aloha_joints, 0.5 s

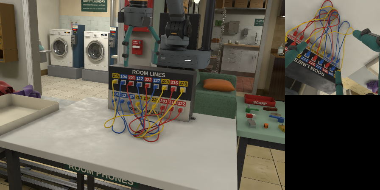R joints -20 32 25 92 -26 80 66, 549 -31 267, -10 -3 -99, 98 -16 -9, 128. Torso joints 854. Base. Camera 1434 292 396, -92 -30 -26, -32 94 5
[-0.354, 0.556, 0.439, 1.607, -0.455, 1.400, 1.156, 1.00, 0.854, 0.000, 0.000, 0.000]

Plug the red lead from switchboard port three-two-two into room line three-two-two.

done
